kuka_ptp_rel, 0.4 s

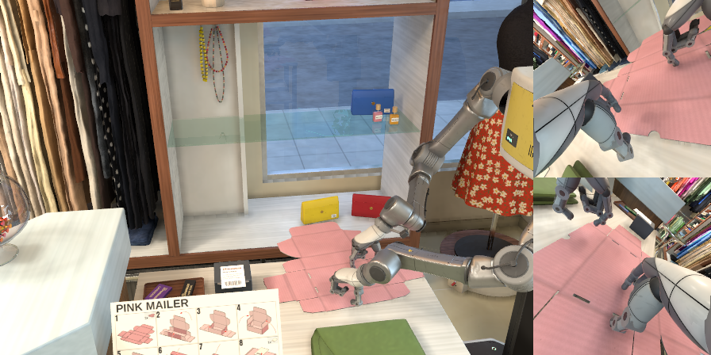R joints 22 27 -64 94 -4 -65 74, 552 -101 18, 0 0 -100, 100 1 0, 38, tips 12 13 134, 16 88 135, 7 47 80, -11 43 71. L joints 34 25 -53 76 46 -36 -5, 670 74 34, 8 -9 -99, -65 75 -12, 28, tips 15 -20 122, 17 -82 123, 6 -47 80, -11 -44 71. Torso joints 921. Base. Camera 1057 1336 1118, -11 -89 -45, -99 13 -3

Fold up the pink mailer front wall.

R: PTP_REL {A1 0.37, A2 -0.07, A3 -0.54, A4 -0.94, A5 0.11, A6 0.65, A7 0.56}
R: GRIP(38.7)
R: SET_index({index_x 0.2, index_y 1.0, index_z 0.2})
L: PTP_REL {A1 0.23, A2 -0.10, A3 -0.08, A4 -0.43, A5 0.41, A6 0.10, A7 -0.27}
L: GRIP(28.6)
